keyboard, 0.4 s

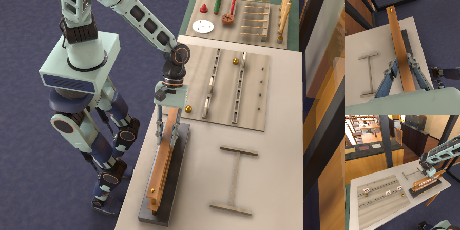R -20 956 679, -11 85 -51, -98 0 20, 29. Base. Camera 1145, 0 77 63, 100 0 0

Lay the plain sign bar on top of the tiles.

> a1 f4 x28
